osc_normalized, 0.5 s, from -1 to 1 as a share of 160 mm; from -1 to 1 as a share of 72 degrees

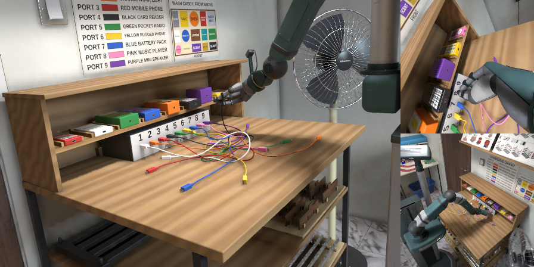R 120 720 915, -47 85 -26, 78 26 -57, 0, tips 17 39 124, 23 51 124, 6 56 125. Base. Camera -892 8 1117, 75 61 -25, 61 -79 -8

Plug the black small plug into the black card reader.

[-0.239, 0.246, -0.024, -0.080, 0.238, -0.122, 1.00, -0.005, -0.021, 0.016, 0.004, 0.007, 0.009, 0.000, 0.000, 0.000, 0.000, 0.000, 0.000]
